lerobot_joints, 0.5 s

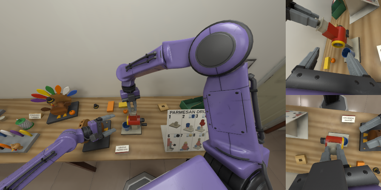R joints 147 4 25 97 12 -80 -126, 453 -103 1103, -25 3 -97, 9 100 0, 21. L joints 44 60 116 125 -83 -30 96, 447 25 1038, 29 -87 -39, -53 20 -83, 80. Torso joints 829. Base. Camera 124 -31 1547, 65 -27 -71, -38 -92 0
{"right_j1.pos": 146.6, "right_j2.pos": 3.6, "right_j3.pos": 25.2, "right_j4.pos": 96.5, "right_j5.pos": 12.1, "right_j6.pos": -79.7, "right_j7.pos": -125.5, "right_grip.pos": 22, "left_j1.pos": 44.1, "left_j2.pos": 59.7, "left_j3.pos": 116.2, "left_j4.pos": 125.0, "left_j5.pos": -83.2, "left_j6.pos": -30.2, "left_j7.pos": 96.1, "left_grip.pos": 85, "t1.pos": 828.8, "forward.pos": 0.0, "left.pos": 0.0, "turn_left.pos": 0.0}

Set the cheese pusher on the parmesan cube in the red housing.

{"right_j1.pos": 146.7, "right_j2.pos": 3.5, "right_j3.pos": 25.3, "right_j4.pos": 96.8, "right_j5.pos": 12.1, "right_j6.pos": -79.4, "right_j7.pos": -125.5, "right_grip.pos": 38, "left_j1.pos": 44.1, "left_j2.pos": 59.7, "left_j3.pos": 116.2, "left_j4.pos": 125.1, "left_j5.pos": -83.2, "left_j6.pos": -30.2, "left_j7.pos": 96.2, "left_grip.pos": 85, "t1.pos": 828.7, "forward.pos": 0.0, "left.pos": 0.0, "turn_left.pos": 0.0}
